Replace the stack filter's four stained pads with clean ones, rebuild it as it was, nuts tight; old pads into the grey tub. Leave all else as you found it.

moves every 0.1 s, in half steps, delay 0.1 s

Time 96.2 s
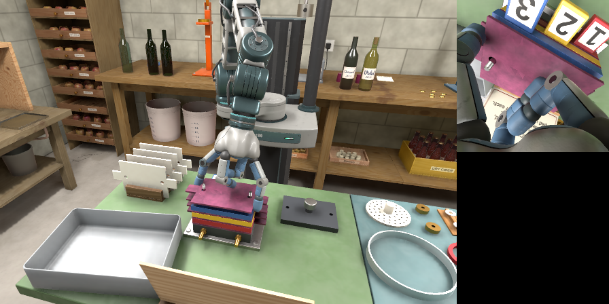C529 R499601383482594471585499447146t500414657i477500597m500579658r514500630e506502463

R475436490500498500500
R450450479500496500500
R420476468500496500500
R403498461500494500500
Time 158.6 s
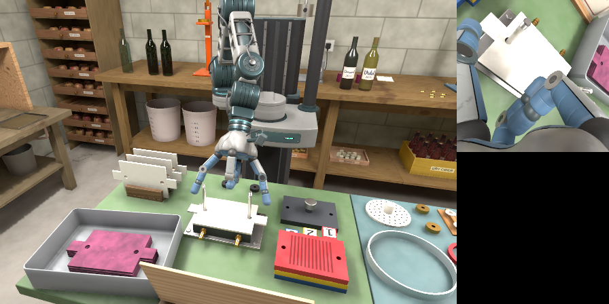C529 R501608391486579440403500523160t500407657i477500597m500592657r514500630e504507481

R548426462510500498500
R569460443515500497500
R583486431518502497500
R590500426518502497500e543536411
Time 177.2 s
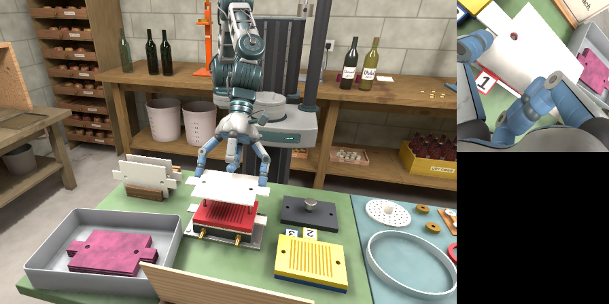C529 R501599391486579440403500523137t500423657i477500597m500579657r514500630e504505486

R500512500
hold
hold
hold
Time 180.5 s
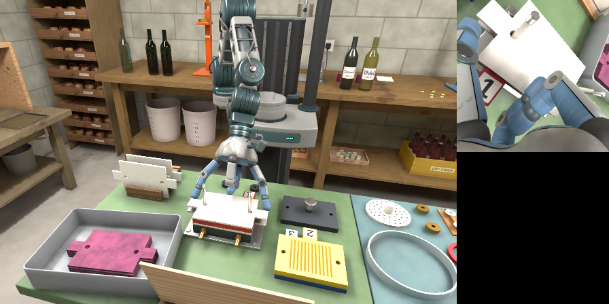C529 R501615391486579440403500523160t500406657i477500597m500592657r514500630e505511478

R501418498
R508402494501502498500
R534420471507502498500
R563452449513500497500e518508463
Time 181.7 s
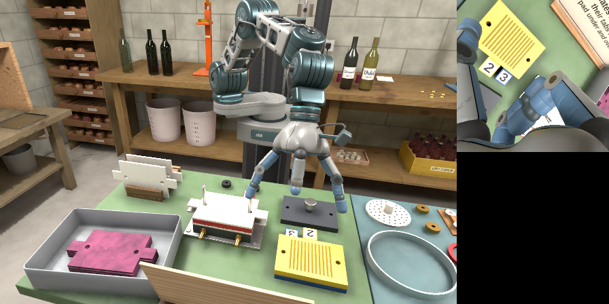C529 R538595361491593463403500524160t500407657i477500597m500592658r514500630e522518447

R536568473504500498500
R512558492
R500534500e500520497
hold
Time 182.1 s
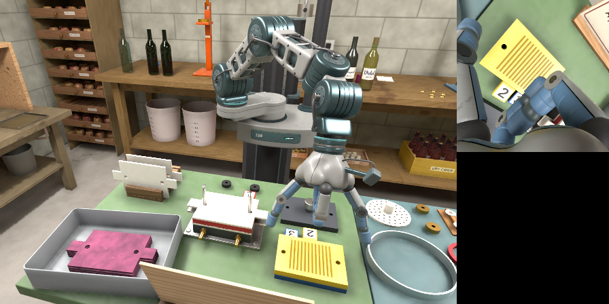C529 R545608356491594467403500524160t500407657i477500597m500591658r514500630e526525441

hold
hold
hold
hold
hold
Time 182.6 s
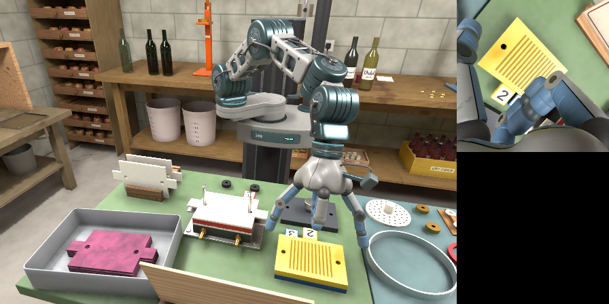C529 R545608356492594466403500524160t500407657i477500597m500591658r514500630e526525441

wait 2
R498536499
R498570499
R498576499
R498556499
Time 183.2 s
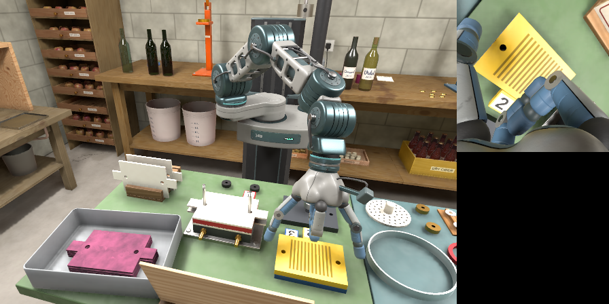C529 R545620355492594467403500524160t500407657i477500597m500591658r514500630e526530439

R500530500501500498500
hold
R500500500500500500500
hold
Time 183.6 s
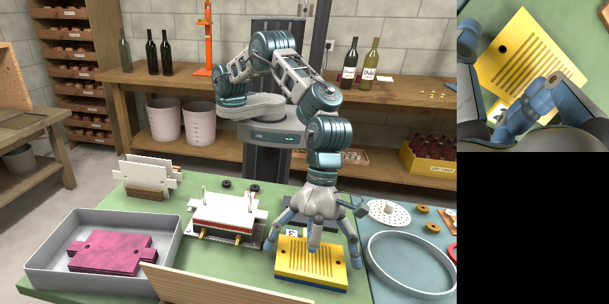C529 R545624355492594467403500524160t500407657i477500597m500591658r514500630e527531437

Rt500505500m500500498
Rt500507500m500499499
Rt500508500m500498499
Rt500511500m500495500
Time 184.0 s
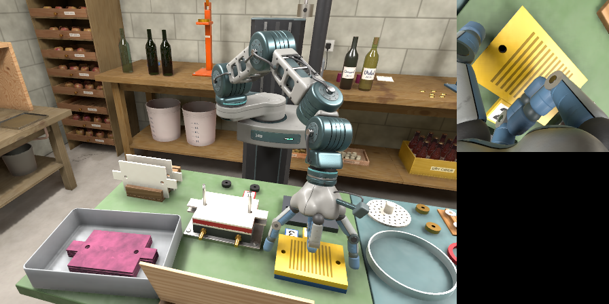C529 R545624356492594467403500524158t500414657i477500597m500590657r514500630e527531437

Rt500512500m500494501
Rm500493501
Rt500506500m500493501
Rt500505500m500494500
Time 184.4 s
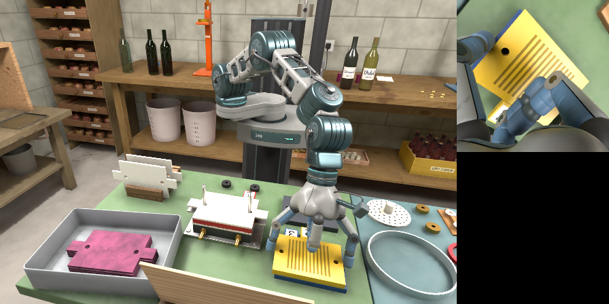C529 R545624355492594467403500524139t500426657i477500597m500584657r514500630e527531437

Rt500505500m500493500
Rm500492501
Rt500504501m500490501
hold
Rt500504502
R500494500
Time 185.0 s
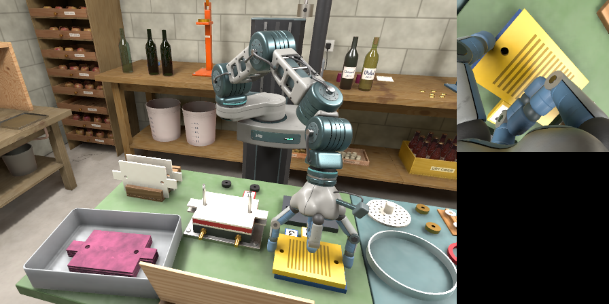C529 R545624355492594467403500524138t500425658i477500597m500582656r514500630e527531437

R500472500
R500442500
R500412500
R499394502e491462524
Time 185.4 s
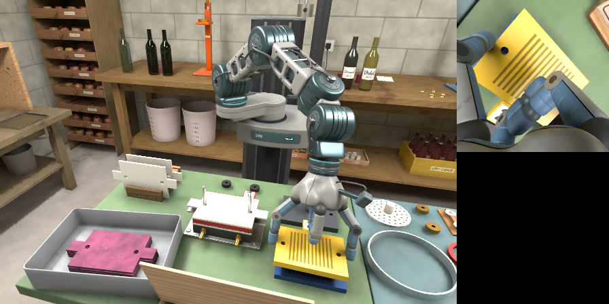C529 R545612355492594467403500524138t500424658i477500597m500582656r514500630e526526440

R492388506
R477394515
R450424532
R423454548
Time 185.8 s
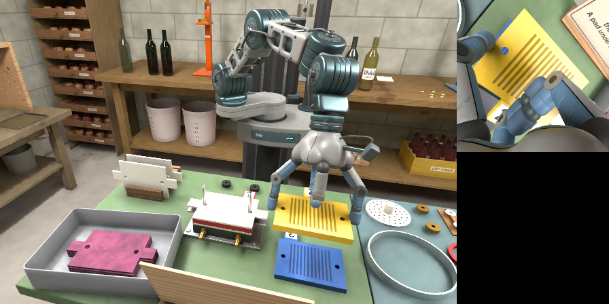C529 R539592359492594467403500524138t500424658i477500597m500582656r514500630e521517447

R407478558
R405494561
R405500561
R405500561
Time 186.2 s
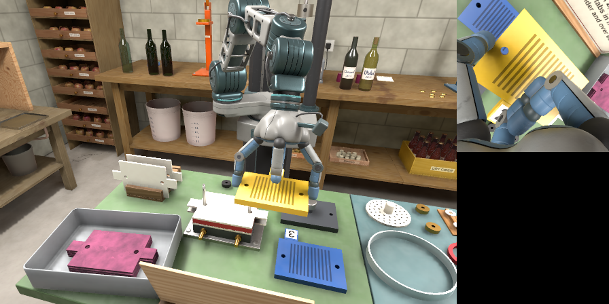C529 R519589372492594467403500524138t500424658i477500597m500582656r514500630e509510462

R405500561e453482565
R410504558e459490565
R433518543
R461532525
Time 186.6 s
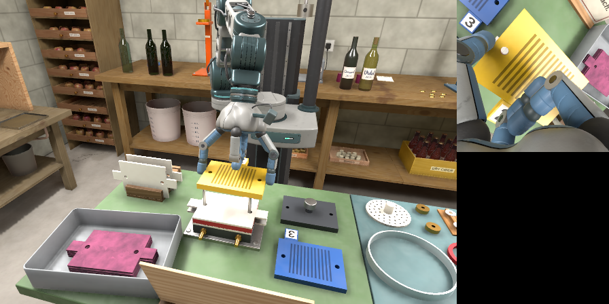C529 R501590384492594466403500524138t500424658i477500597m500582656r514500630e501508474

R485526508
R497508503
R499500502
R500500500
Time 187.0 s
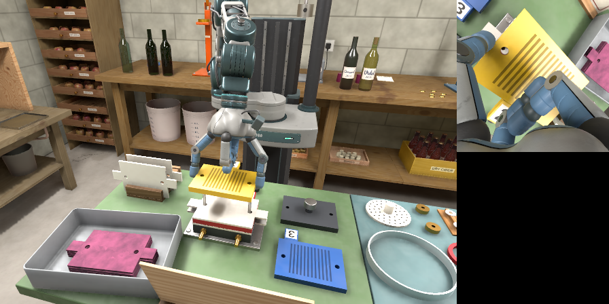C529 R499594385492594467403500524138t500424658i477500597m500582656r514500630e500508474

hold
hold
R504500498
R505504497500498500500
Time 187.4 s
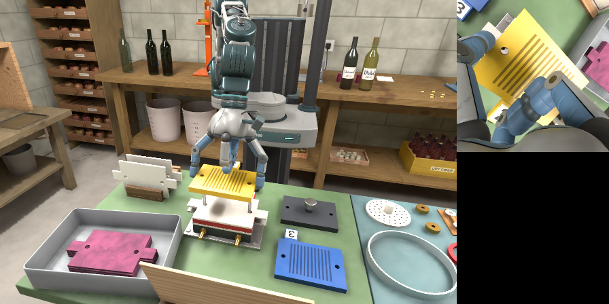C529 R499594385492594467403500524138t500424658i477500597m500582656r514500630e500508474

R505510497
R503514500
R502516501
R499514502
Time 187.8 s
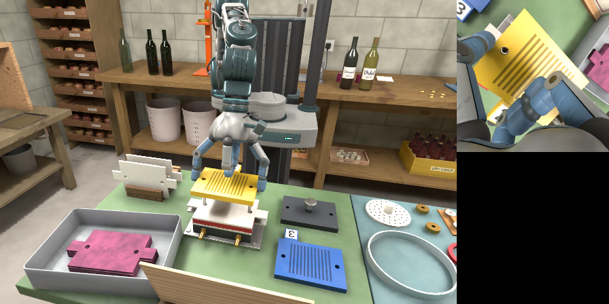C529 R500597385492594467403500523138t500424658i477500597m500582656r514500630e500509473

R500508500
R500502500
hold
hold
R500512500
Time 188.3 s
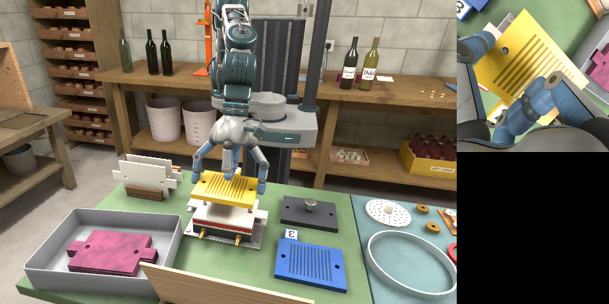C529 R500598385492594467403500523138t500424658i477500597m500582656r514500630e500509472

R500530500
R500548500
R499554502
R500544500
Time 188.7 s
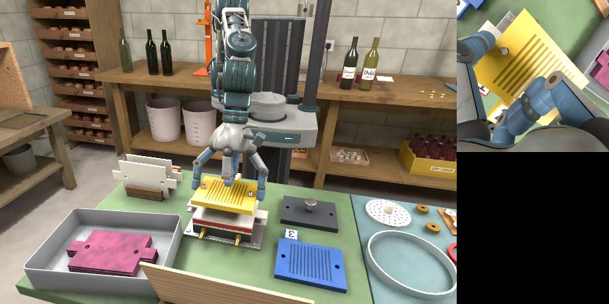C529 R500606385492594467403500523138t500424658i477500597m500582656r514500630e501512469

R500528500
hold
R500502500
hold
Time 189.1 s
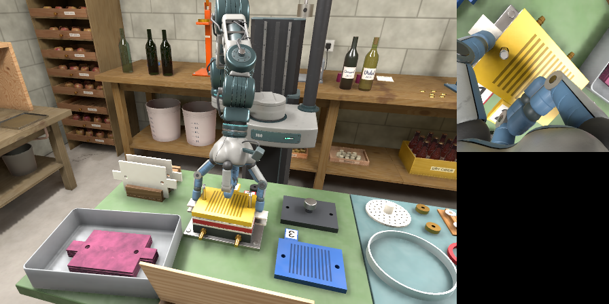C529 R500611385492594467403500523138t500424658i477500597m500582656r514500630e501513468

R500500500
Rt500495501m500500502
Rt500502504m500495503
Rt500509506m500494504
Rt500509505m500494504
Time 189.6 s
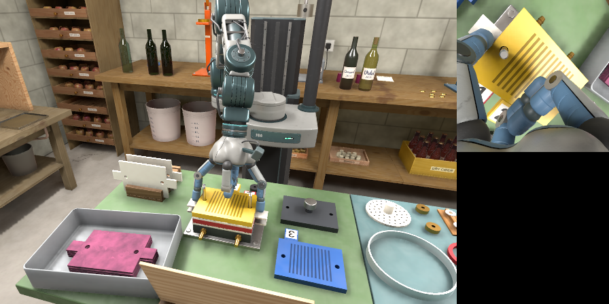C529 R500611385493594467403500523140t500422661i477500597m500581658r514500630e501513468

Rt500504504m500495503
Rt500494500m500499502
Rt500481494m500506499
Rt500472488m500513496
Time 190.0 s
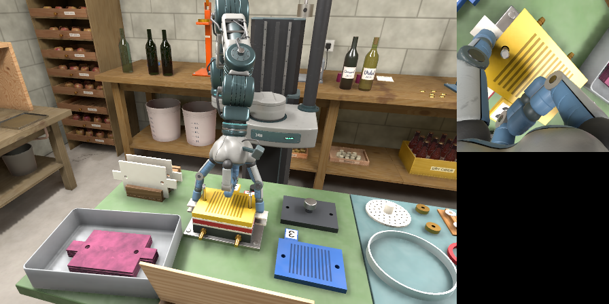C529 R500611385493594467403501523143t500421663i477500597m500582660r514500630e500513468

Rm500512495
Rt500492495m500505498
Rt500506502
Rt500510504m500498501
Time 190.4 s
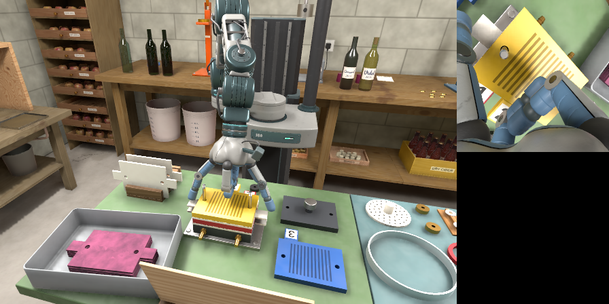C529 R500611385492594467403500523160t500397653i477500597m500593656r514500630e501513468

Rt500507504
R500492500t500504502
R500454500
R497414503499496502500
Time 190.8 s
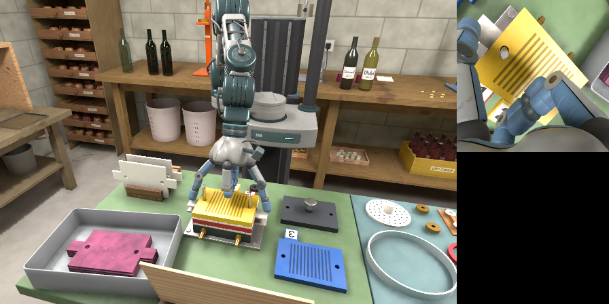C529 R500610385492594467403500523160t500406658i477500597m500592657r514500630e501511469

R484402513497472513500
R467414524495446525500
R452436533493428533500
R445454538494418539500
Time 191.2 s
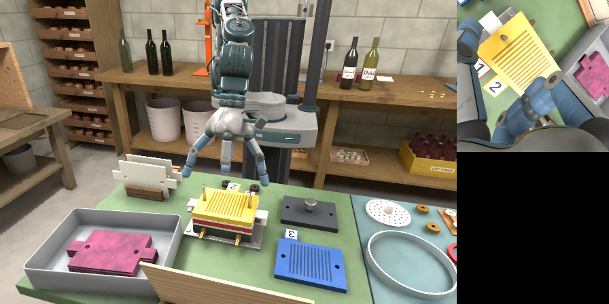C529 R495590388491592461401488496160t500407658i477500597m500592657r514500630e498504482

R444464539494414545500
R444470539495414550500
R444476539495416553500
R441484540495418553500
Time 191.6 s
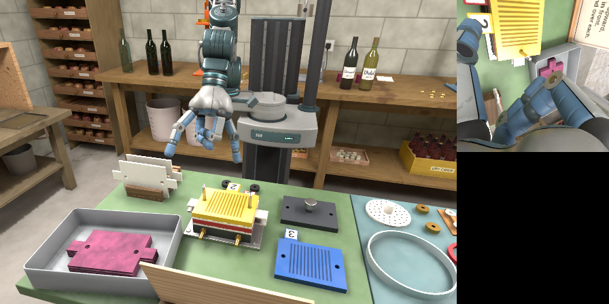C529 R485583395488587452425461447160t500407658i477500597m500592657r514500630e496500494

R440490541495420556500
R439496543495422559500
R439504543497424563500
R437512544499426564500e498504543
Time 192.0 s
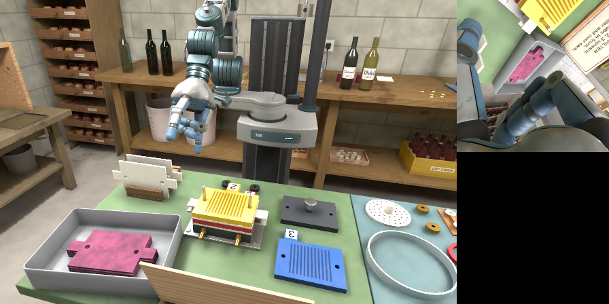C529 R470581405485578440497439421160t500407658i477500597m500592657r514500630e494498509

R436520546498428566500
R435526547498430568500
R434534544498432571500
R434540544498434574500
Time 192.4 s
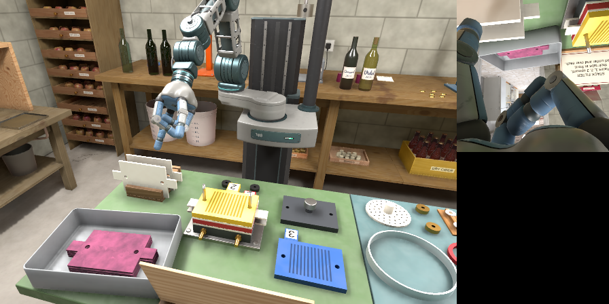C529 R456585414483570430564454438160t500407658i477500597m500592657r514500630e492500514

R435540547499438577500
R437538544498446571500
R461524528500466544500
R485508511499488517500
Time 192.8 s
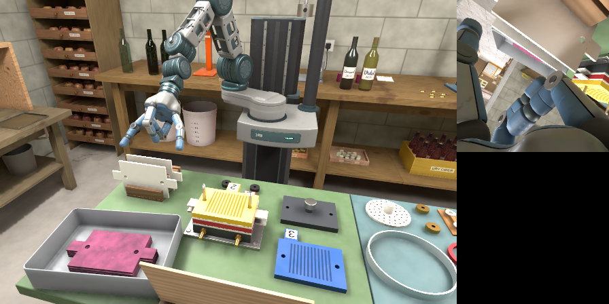C529 R443593424481559422596497474160t500407657i477500597m500591657r514500630e484504515

R500500500
R501500498
hold
hold
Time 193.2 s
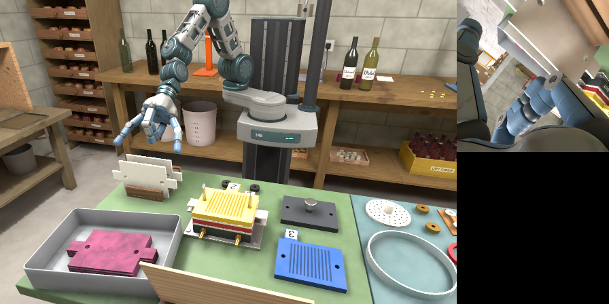C529 R442593424481558421597500476160t500407657i477500597m500591657r514500630e483504515

R500536500
R497570500503500500500e469536472
R496574499e469536469
R500556503500500500500
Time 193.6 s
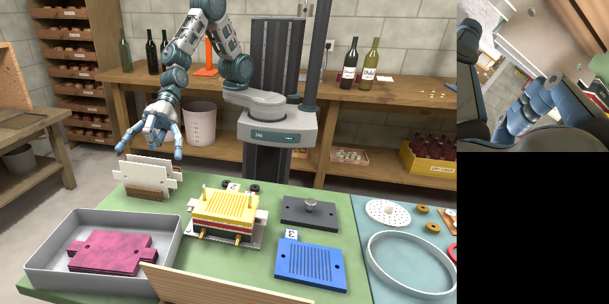C529 R442601424481559422597500476160t500407657i477500597m500591657r514500630e480508512

R502532501
hold
hold
hold
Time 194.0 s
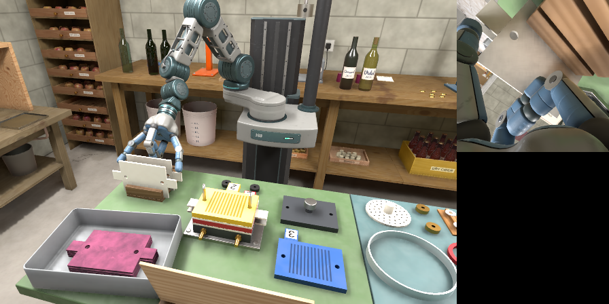C529 R442608424481559421597500476160t500407657i477500597m500591657r514500630e476512508

Rt500505499m500498499
R500500500
Rt500507500m500497500
Rt500512500m500494500
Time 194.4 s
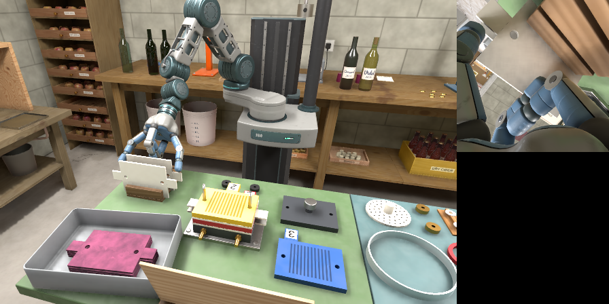C529 R442608424481559422597500476158t500412657i477500597m500589657r514500630e476512508

Rm500493501
Rt500507500m500493501
Rm500493500
Rm500493500
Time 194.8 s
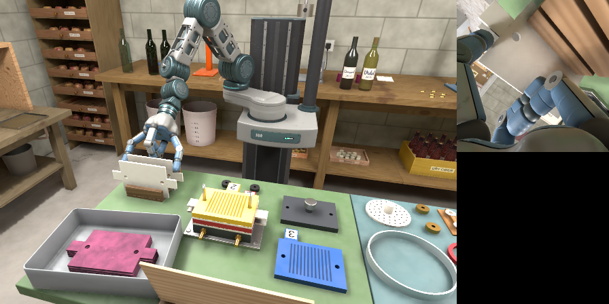C529 R442608424481559422597500476141t500422657i477500597m500582657r514500630e476512508

Rt500502500m500493500
Rt500503501m500491501
Rt500505501m500488501
Rt500506502m500486501
R500498500t500508502m500485502
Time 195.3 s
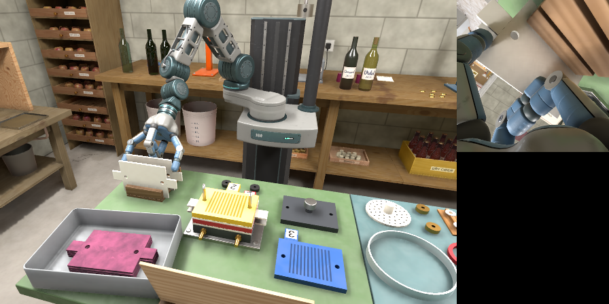C529 R442608424481559422597500476138t500421657i477500597m500578657r514500630e476512508

R500486500t500511502m500484502
R500470500
R500442500
R501420498500502497500
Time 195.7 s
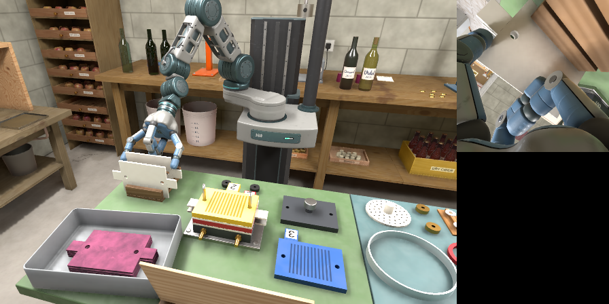C529 R442604424481559422597500476137t500421658i477500597m500578657r514500630e479508512

R511410493497510487500
R521414487496520473500
R538436479494534454500
R551458470493548437500
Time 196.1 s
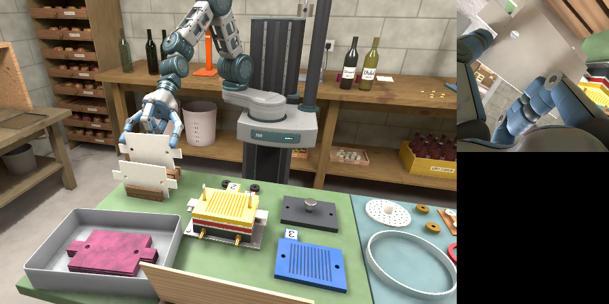C529 R445586422481560422593486466137t500422658i477500597m500578657r514500630e489500518

R557472466492556428500
R559478466490560427500
R558482468490560427500
R558484465492560428500
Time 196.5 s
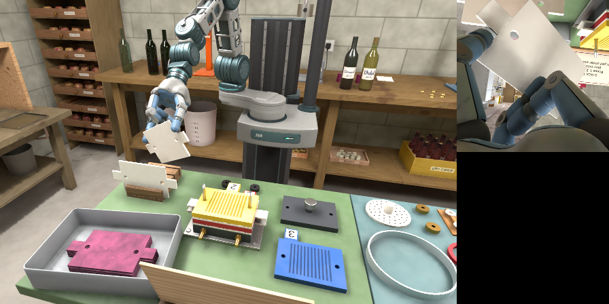C529 R457580415482564426552443437137t500422658i477500597m500578657r514500630e495498518

R558488465491562430500
R559492466492564431500e513504485
R561496467492564434500
R561500467492564434500
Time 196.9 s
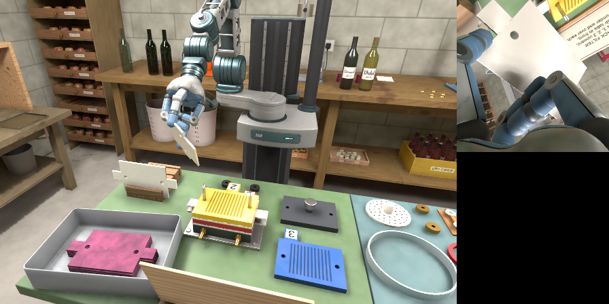C529 R470578408483569430486428432137t500422658i477500597m500578657r514500630e497498514

R562506463492566434500
R562510463492568434500
R563512464493568437500
R562516466493570437500
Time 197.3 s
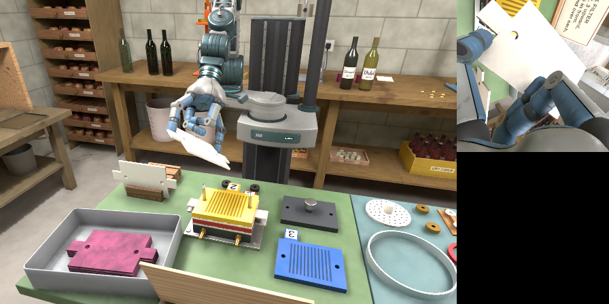C529 R483579401484574434426447459137t500422658i477500597m500578657r514500630e498499506

R563522464494570438500
R562528466495568441500e521518450
R554544469494560451500
R541558479495548462500
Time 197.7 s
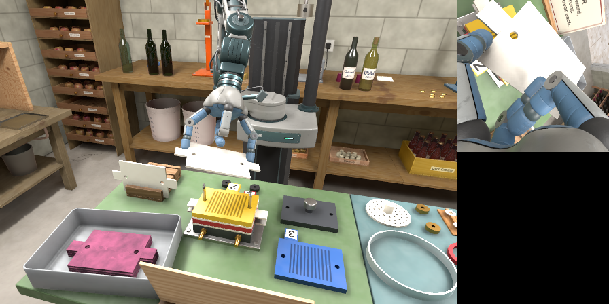C529 R496585393485578439401486506137t500422658i477500597m500578657r514500630e502502495

R523554488498528477500
R508542496
R502522501
R500508500
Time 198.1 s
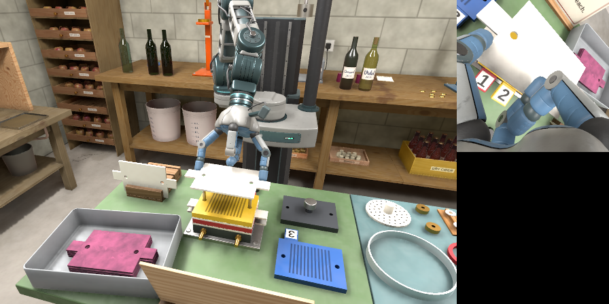C529 R501595391485579441403499523137t500422658i477500597m500578657r514500630e504505490

R500500500498500499500
hold
hold
R498506499
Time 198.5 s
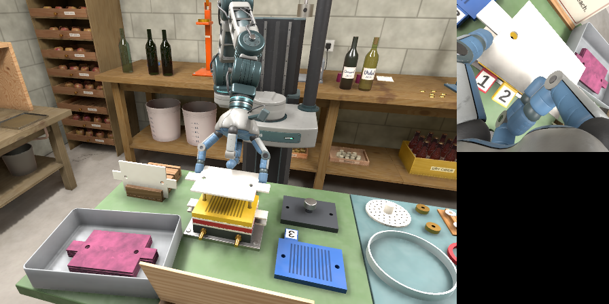C529 R501596391486579440403500523137t500422658i477500597m500578657r514500630e504505490

R497512497
R498516499
R500518500
R502522501
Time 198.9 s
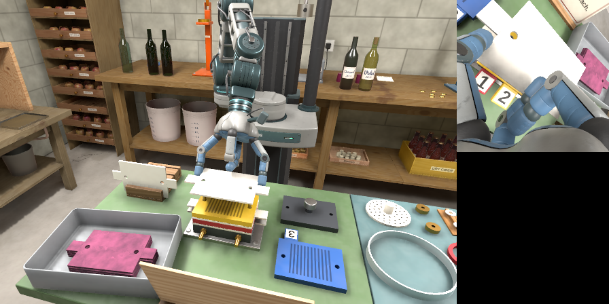C529 R500598391486579440403500523137t500422658i477500597m500578657r514500630e504506488

R500522500
hold
hold
R500500500
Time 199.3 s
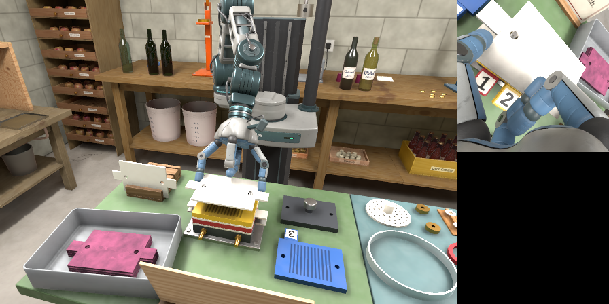C529 R500602391486579440403500523137t500422658i477500597m500578657r514500630e504507487

hold
R500502500
R500510500
R502520501
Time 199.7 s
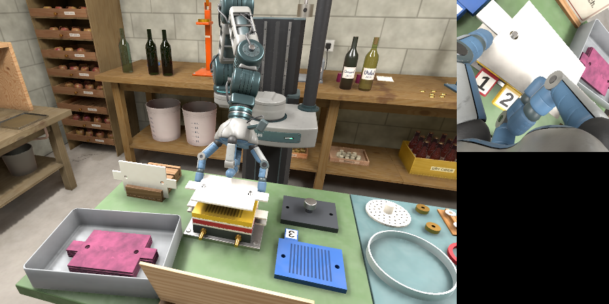C529 R500603391486579440403500523137t500422658i477500597m500578657r514500630e504507486

R500530500
R500534500
R499530502
R500518500
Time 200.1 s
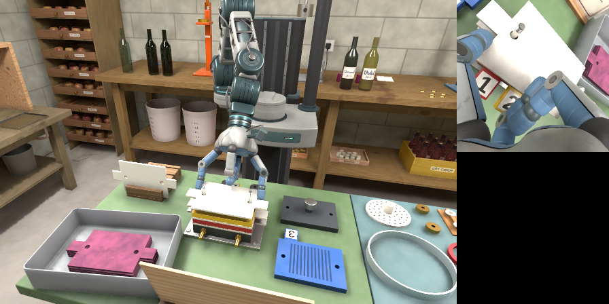C529 R500609391486579440403500523137t500422658i477500597m500578657r514500630e505510483

R500508500
Rt500502500m500499501
Rt500504499m500498501
Rt500506499m500496502
Rt500498501m500497503
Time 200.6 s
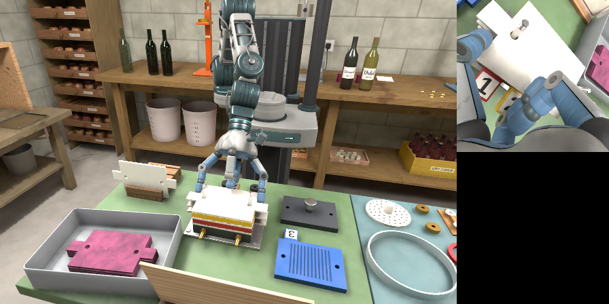C529 R501610391486579440403500523139t500422657i477500597m500580657r514500630e505510482

Rt500505505m500494504
Rt500508506
Rt500509506m500495503
Rt500507505m500498502
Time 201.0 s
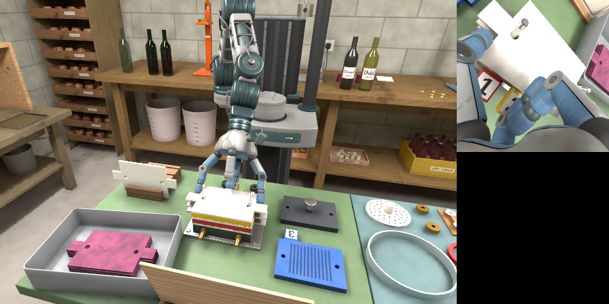C529 R501610391486579440403500523139t500423661i477500597m500581659r514500630e505510482

Rt500499502m500502501
Rt500485496m500507498
R498504499502500501500
R500502500t500482492m500508497
